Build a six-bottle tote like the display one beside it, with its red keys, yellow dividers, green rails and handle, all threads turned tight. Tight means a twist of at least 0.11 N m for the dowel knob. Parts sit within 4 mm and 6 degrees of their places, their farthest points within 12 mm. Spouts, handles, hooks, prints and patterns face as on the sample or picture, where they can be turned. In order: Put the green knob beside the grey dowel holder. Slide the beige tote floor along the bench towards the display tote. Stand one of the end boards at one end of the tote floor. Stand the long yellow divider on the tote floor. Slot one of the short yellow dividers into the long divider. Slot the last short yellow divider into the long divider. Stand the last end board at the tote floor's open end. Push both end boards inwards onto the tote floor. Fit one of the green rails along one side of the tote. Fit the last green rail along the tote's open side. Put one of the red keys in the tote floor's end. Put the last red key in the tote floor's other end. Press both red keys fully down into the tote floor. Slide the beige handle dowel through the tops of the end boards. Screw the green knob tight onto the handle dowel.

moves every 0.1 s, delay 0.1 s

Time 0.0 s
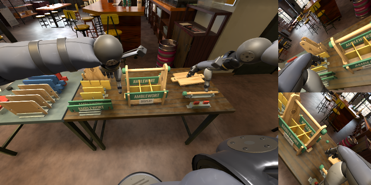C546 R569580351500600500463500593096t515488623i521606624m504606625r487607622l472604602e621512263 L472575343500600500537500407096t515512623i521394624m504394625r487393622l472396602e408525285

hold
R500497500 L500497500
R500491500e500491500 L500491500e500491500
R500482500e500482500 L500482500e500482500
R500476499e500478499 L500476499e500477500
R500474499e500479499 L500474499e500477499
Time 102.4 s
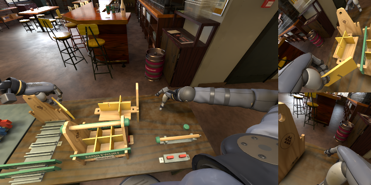C546 R530628359461592498494500600096t515488623i524605625m507606626r490541566l479539559e618560300 L398595333500600503440502420001t515462624i525446625m506446625r489458556l478458551e365540235

L532489527500519500500e516499540
L531493527500519500500e519499540
L531496527500518500500
L532500526500518500500
L533506525500519501500
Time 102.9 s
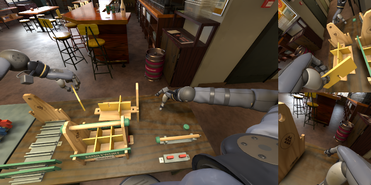C546 R530629359461592498494500600096t515488623i524605625m507606626r490541566l479539559e618560300 L415591348501600502416502445001t515462624i523446626m505447625r490457556l478458551e374540258

L533511524500519501500
L536516523500518500500e536511540
L537520522499518500500e542512539
L538524519499517501500e544516535
L536526516499515501500e545518532
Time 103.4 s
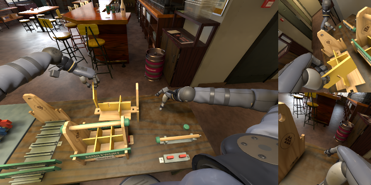C546 R530629359461592498494500600096t515488623i524605625m507606626r490541566l479539559e618560300 L434599361501600501403501477001t515462624i523446626m505447625r490457556l478458551e392546279

L529523512500512500500e539515524
L521518508500509500500
L510510503
hold
hold
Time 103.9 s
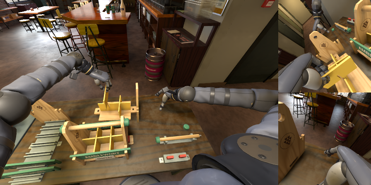C546 R530628359461592498494500600096t515488623i524605625m507606626r490541566l479539559e618560300 L446608365500600500400500494001t515462624i523446626m505447625r490457556l478458551e410553290

L499499500500500500500
Lt502478491i498513494m500510495
hold
hold
hold
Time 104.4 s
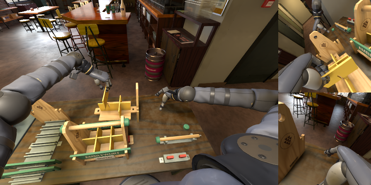C546 R530628359461592498494500600096t515488623i524605625m507606626r490541566l479539559e618560300 L446608365500600500400500494000t515462624i524447625m506447626r490457556l478458551e411553291

hold
hold
hold
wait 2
L500503499500500498500
L500506499501500496500
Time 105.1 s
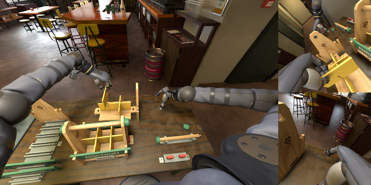C546 R530628359461592498494500600096t515488623i524605625m507606626r490541566l479539559e618560300 L446608365500600500400500494000t515462624i524447625m506447626r490457556l478458551e411553291

L499509499502501495500
L499510499501501496500
L499513499
L500513499500500499500
L500514499
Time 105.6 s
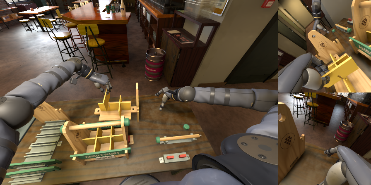C546 R530628359461592498494500600096t515488623i524605625m507606626r490541566l479539559e619560300 L446614365507600501400507495000t515462624i524447625m506447626r490457556l478458551e410558290

L500516499
L500517500
L500518500
L501512500
hold
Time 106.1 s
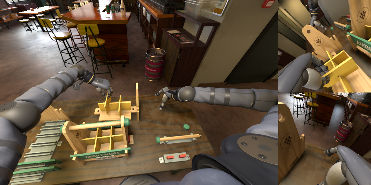C546 R530628359461592498494500600096t515488623i524605625m507606626r490541566l479539559e619560300 L446623365507600501400507495000t515462624i524447625m506447626r490457556l478458551e411563290

hold
hold
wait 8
L500503500
L500507500
L501510500
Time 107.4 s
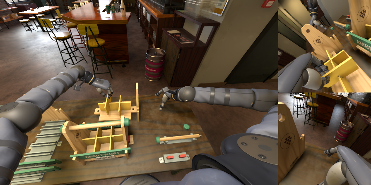C546 R530628359461592498494500600096t515488623i524605625m507606626r490541566l479539559e618560300 L446623365507600501400507494000t515462624i524447625m506447626r490457556l478458551e412564290

L501511500
L500514500
L500517500
L500518499
L500515499
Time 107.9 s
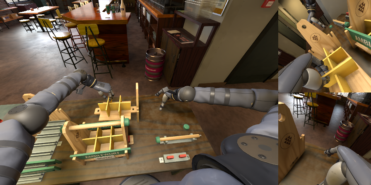C546 R530628359461592498494500600096t515488623i524605625m507606626r490541566l479539559e618560300 L446630365507600501400507495000t515462624i524447625m506447626r490457556l478458551e415568291

L500509500
hold
hold
hold
hold
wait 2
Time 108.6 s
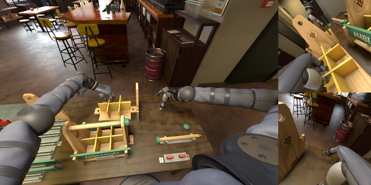C546 R530628359461592498494500600096t515488623i524605625m507606626r490541566l479539559e618560300 L446634365507600501400507495000t515462624i524447625m506447626r490457556l478458551e418570291

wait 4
L500501500t501488496i498506497m500505497
Lt501500500i500501500m500501500
Lt500502500i500499500m500499500
Lt500503500i500498500m500497500
Lt500503500i500496500m500496500
Lt500507500i501491500m500490500r500501502l500501501
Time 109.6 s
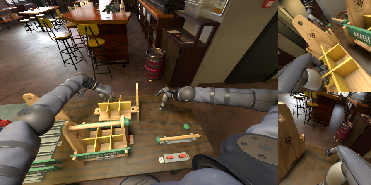C546 R530628359461592498494500600096t515488623i524605625m507606626r490541566l479539559e618560300 L446634365507600501400507495005t515465624i524445625m506445626r490457556l478458551e418570291

Lt500507500i500491500m500491500r500500504l501502505
Lt500505500r500501504l500501503
Lr500502506l501501506
Lr500502505l501501504
Lr500501504
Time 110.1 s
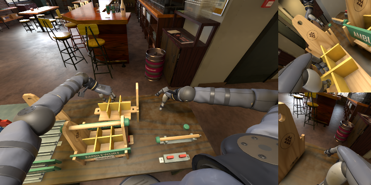C546 R530628359461592498494500600096t515488623i524605625m507606626r490541566l479539559e618560300 L446635365507600501400507495022t515472624i524435625m506435626r490459561l478460555e418570291

Lr500500502l500500502
Lr500500502l500500501
hold
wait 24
L500486499t500503500i500496500m500496499e489489499
L498472500500498500500
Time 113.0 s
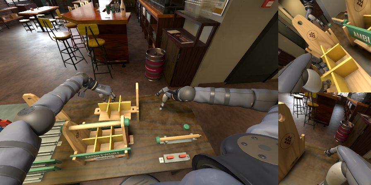C546 R530628359461592498494500600096t515488623i524605625m507606626r490541566l479539559e618560300 L446635365507600501400507495022t515472624i524435625m506434626r490460566l478461559e418570291

L487466500500493500500t500503500m500497500
L477468499499487500500
L469471498499483500500
L467474496499481500500
L467475494499481500500e463480476
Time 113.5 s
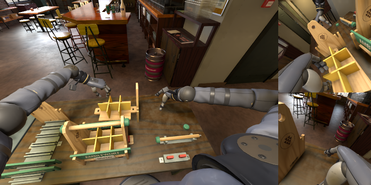C546 R530628359461592498494500600096t515488623i524605625m507606626r490541566l479539559e618560300 L438619365506600502403506478029t515475624i524431625m506431626r490460566l478461559e402560285

L466476492499481501500e466478475
L466478491499481501500e469480474
L465480489500481500500e471483474
L465481488500481500500
L464482487499481500500
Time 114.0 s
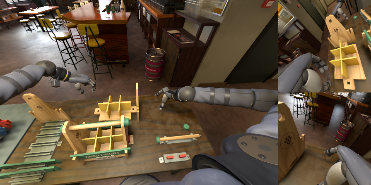C546 R530628359461592498494500600096t515488623i524605625m507606626r490541566l479539559e618560300 L420607361504600502417505445029t515475624i524431625m506431626r490460566l478461559e384550272

L464483487499481501500
L464484487499481501500
L464485486499481500500e485482474
L463486485499481500500
L462486485499481501500
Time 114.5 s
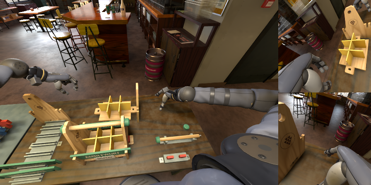C546 R530628359461592498494500600096t515488623i524605625m507606626r490541566l479539559e618560300 L400598353503600502441504419029t515475624i524431625m506431626r490460566l478461559e373542256

L461487486499481501500
L461488487499481501500
L461489487499481501500e494488481
L460490488499482501500
L460489489499482501500
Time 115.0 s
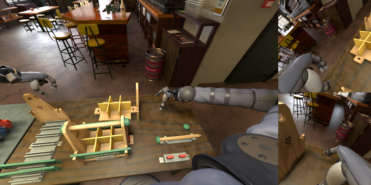C546 R530628359461592498494500600096t515488623i524605625m507606626r490541566l479539559e619560300 L379591346501600501474502404030t515475624i524431625m506431626r490460566l478461559e368535244

L460491490499482500500
L462492492499482500500
L469494494499486501500e500493495
L477495497500490501500
L488497499500494501500
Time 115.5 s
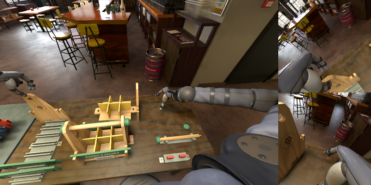C546 R530628359461592498494500600096t515488623i524605625m507606626r490541566l479539559e619560300 L359587341501600500505500400030t515475624i524431625m506431626r490460566l478461559e367533238

hold
hold
hold
hold
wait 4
L500508499
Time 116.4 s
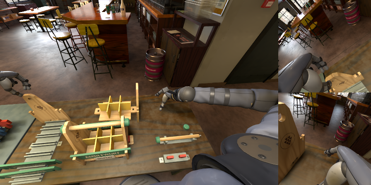C546 R530629359461592498494500600096t515488623i524605625m507606626r490541566l479539559e618560300 L356586340500600500510500401030t515475624i524431625m506431626r490460566l478461559e367532237

L500515499
L499518500
L499516500
L500510500
hold
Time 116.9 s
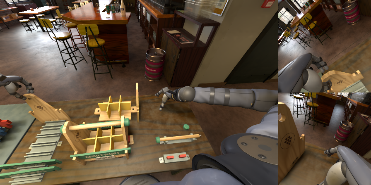C546 R530629359461592498494500600096t515488623i524605625m507606626r490541566l479539559e619560300 L356593340500600500510500401030t515475624i524431625m506431626r490460566l478461559e366535238

hold
hold
hold
Lt500495500i500505500m500505500
Lt500494500
Li500505500m500506500
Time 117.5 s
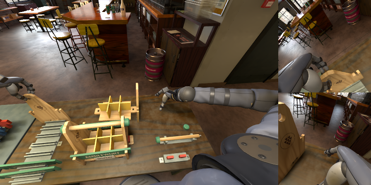C546 R530629359461592498494500600096t515488623i524605625m507606626r490541566l479539559e619560300 L356594340500600500510500401025t515473624i524433626m506433626r490460566l478461559e366535238

Lt500495500i500506500m500506500
Lt500496500i500505500m500506500
Lt500496500i500506500m500506500
Lt500496500i500506500m500506500
Lt500498500i500506500m500503500
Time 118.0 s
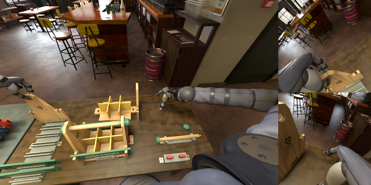C546 R530629359461592498494500600096t515488623i524605625m507606626r490541566l479539559e618560300 L356594340500600500510500401011t515467625i524441626m506442626r490460566l478461559e366535238

Lt500497499i499502499m500502499
Lt501489496i498504498m500504497r500500498l501500499
Lt502483494i498506497m499507496r500500497l501500497
Lt502481494i498508497m499508496
Lt502483494m499509496r500500497
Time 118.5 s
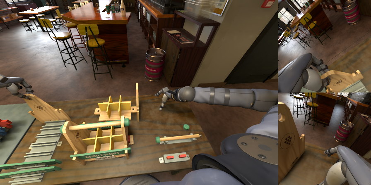C546 R530629359461592498494500600096t515488623i524605625m507606626r490541566l479539559e619560300 L356594340500600500510500401008t515466624i524443626m506443625r490460564l479461557e366535238

Lr500500497l501500498
Li499509497l501500498
Lr500500497l500500498
Ll500500498
hold
Lt501483494i498508497r500499497l500499498
hold
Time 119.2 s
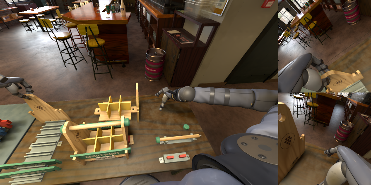C546 R530629359461592498494500600096t515488623i524605625m507606626r490541566l479539559e618560300 L356594340500600500510500401007t515465624i524443626m506443625r490460559l479460553e366535238

hold
hold
Lr500499499l500499499
L500492500
L500479500
L504472501500503500500r499498499
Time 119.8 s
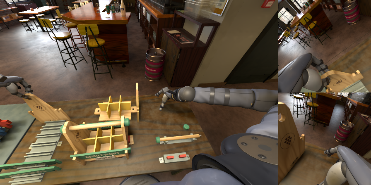C546 R530629359461592498494500600096t515488623i524605625m507606626r490541566l479539559e619560300 L356592340500600500510500401007t515465624i524443626m506443625r490458556l478459551e366535237

L512476504500509500500e503492504
L518485507500515500500e504495509
L521493509500518500500
L522498509500519500500
L522500509500519499500
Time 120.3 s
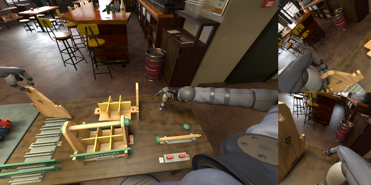C546 R530628359461592498494500600096t515488623i524605625m507606626r490541566l479539559e618560300 L364583344500600500487500401007t515465624i524443626m506443625r489457556l478458551e367532240

L522500508500519499500
L523500508500519500500
L524501508500519500500
L523501508500519500500
L523502508500519500500
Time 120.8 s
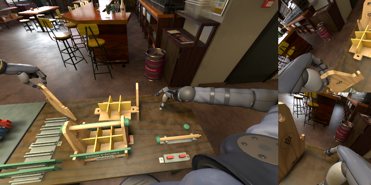C546 R530628359461592498494500600096t515488623i524605625m507606626r490541566l479539559e618560300 L376584348500600500453500411007t515465624i524443626m506443625r489457556l478458551e370536249

L523502508500519500500e510504520
L523503507500519500500e511503520
L523503507500519500500e513503521
L524504506500519500500
L524504506500520500500
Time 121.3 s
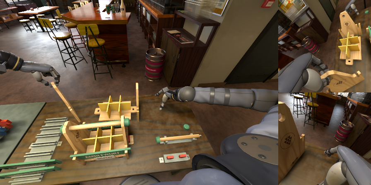C546 R530628359461592498494500600096t515488623i524605625m507606626r490541566l479539559e619560300 L388585352500600500425500433007t515465624i524443626m506443625r489457556l478458551e375538260

L524504506500520500500
L524505505500519500500
L525505505500519500500
L525505505500519500500
L525506504500518500500
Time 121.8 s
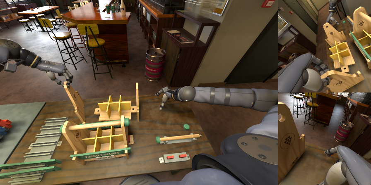C546 R530628359461592498494500600096t515488623i524605625m507606626r490541566l479539559e619560300 L401588356500600500406500465007t515465624i524443626m506443625r489457556l478458551e384542271

L524506503500518500500
L521506502500516500500
L517504501500512500500e516499513
L511502500500508500500
L504500500
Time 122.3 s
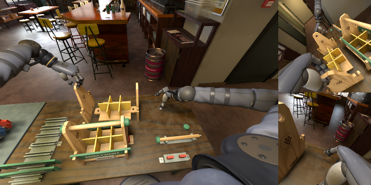C546 R530628359461592498494500600096t515488623i524605625m507606626r490541566l479539559e618560300 L412591357500600500400501492007t515465624i524443626m506443625r489457556l478458551e395545281

hold
hold
hold
hold
hold
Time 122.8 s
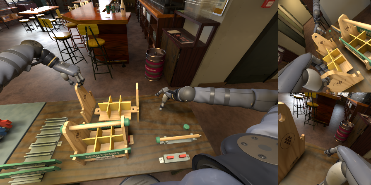C546 R530628359461592498494500600096t515488623i524605625m507606626r490541566l479539559e619560300 L413592357501600500400501494007t515465624i524443626m506443625r489457556l478458551e396545282

hold
hold
hold
hold
hold
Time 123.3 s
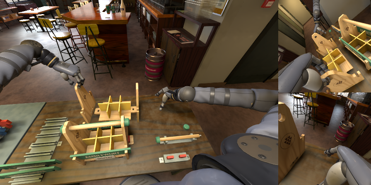C546 R530628359461592498494500600096t515488623i524605625m507606626r490541566l479539559e619560300 L413592357501600500400501494007t515465624i524443626m506443625r489457556l478458551e396545282

hold
hold
L502502499
L504505499500500499500
L505507499
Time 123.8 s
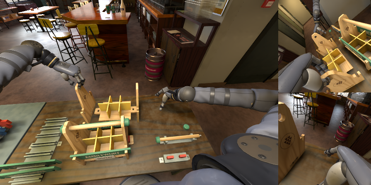C546 R530628359461592498494500600096t515488623i524605625m507606626r490541566l479539559e618560300 L413592357501600500400501494007t515465624i524443626m506443625r489457556l478458551e396545282

L506506500500500499500
L506504500
L505501500
L504500500
L504499499
